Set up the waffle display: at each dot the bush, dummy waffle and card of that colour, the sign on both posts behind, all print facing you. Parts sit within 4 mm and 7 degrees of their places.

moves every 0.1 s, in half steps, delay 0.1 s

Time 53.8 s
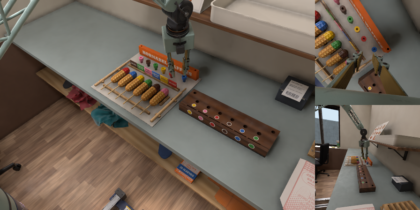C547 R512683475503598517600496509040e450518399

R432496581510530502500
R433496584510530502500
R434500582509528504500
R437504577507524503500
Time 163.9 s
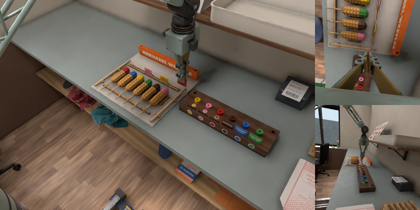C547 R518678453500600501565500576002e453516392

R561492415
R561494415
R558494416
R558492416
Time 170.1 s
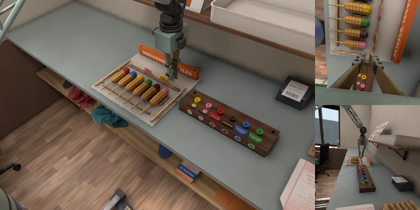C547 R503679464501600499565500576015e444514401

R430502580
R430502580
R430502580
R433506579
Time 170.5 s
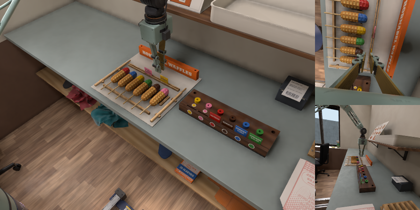C547 R488679482501600499565500576015e435517411

R436512574
R446522561502500501500
R459528547
R479532528
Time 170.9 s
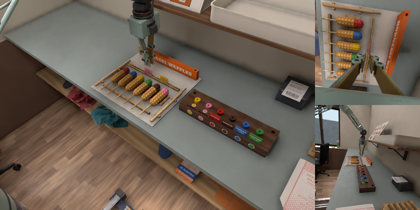C547 R476684496501600499565501576015e428523420

R493528510
R500516500
hold
R500500500
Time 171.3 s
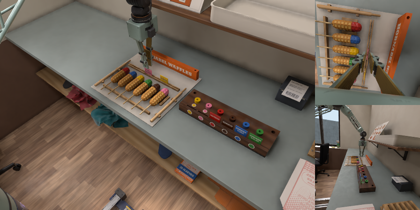C547 R475687497500600500565500576015e428526421

hold
R500504500
R500514500
R500528500
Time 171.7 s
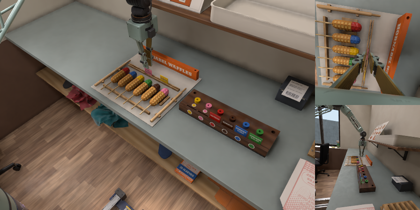C547 R475689497500600500565500576015e429526422

R500534500
R500532500
R500522500
R500516500
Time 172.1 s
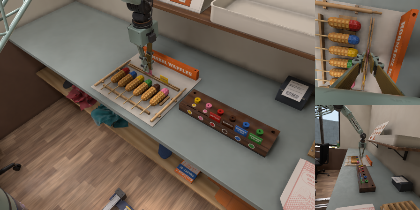C547 R475695497500600500565500576015e430530424

R500510500
hold
hold
R498498499500500500485
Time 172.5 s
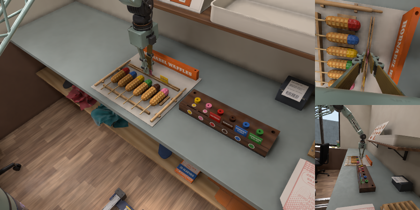C547 R475697497500600500565500576015e430531424

hold
R500500500
hold
hold
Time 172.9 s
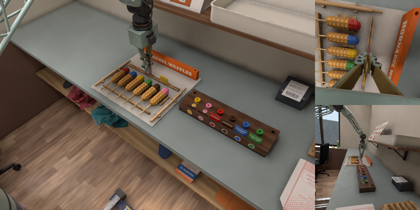C547 R475696497500600500565500576002e430531424

hold
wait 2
R500484500
R501464498
R510442487
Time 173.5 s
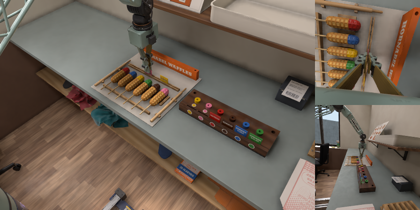C547 R475696497500600500565500576002e430530424

R523438473
R540442450
R556454431
R565466420
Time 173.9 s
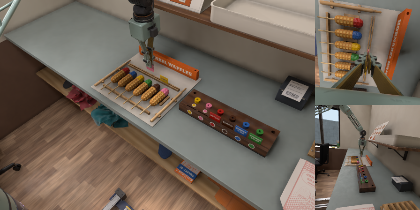C547 R481682489501600501564499576002e432518413

R568476419
R569486417
R569490415
R569492417
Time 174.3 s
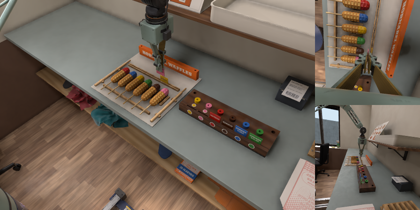C547 R496677471500600501565499576002e441513402

R569498417
R569500415
R571498416
R569496415
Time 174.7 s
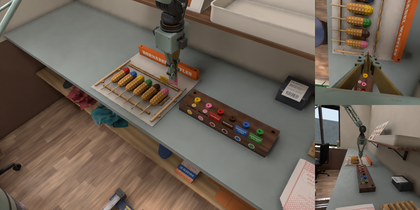C547 R510676453500600501565500576002e450511391

R569498415
R568498414
R567496416
R566500418
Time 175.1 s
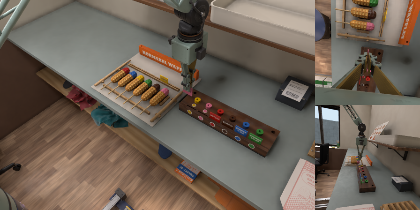C547 R525676434499600501565500576002e459510380

R563510425
R545530446
R525542470
R509542491
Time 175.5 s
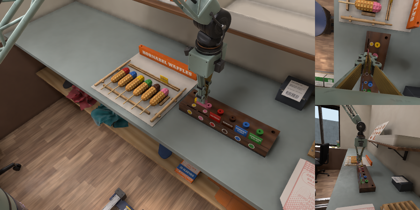C547 R536680420499600501565500576002e466514373

R503534499
R499518502
hold
hold
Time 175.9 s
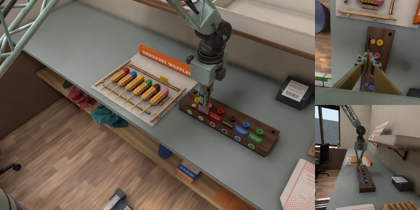C547 R537686419500600500565500576002e467516375

hold
R501508498506500507500
R502512496508500510500
R504512495508500510500
